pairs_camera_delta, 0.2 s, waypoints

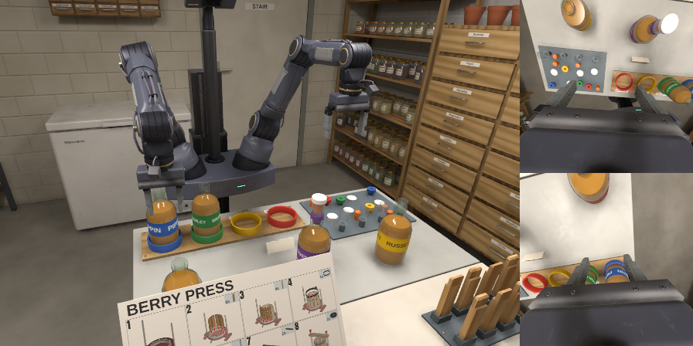R -249 93 840, -2 90 43, -97 9 -23, 63. L 261 -125 977, -2 90 44, -94 14 -32, 110. Base. Camera 1447, 2 -90 -43

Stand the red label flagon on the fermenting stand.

R: position x=+22 y=+21 z=-47 rotation rx=-0.7 ry=-8.4 rz=-4.4 | L: position x=+0 y=+0 z=+0 rotation rx=+0.0 ry=+0.0 rz=+0.1 | base forward=+0 left=+0 turn_left=+0.0
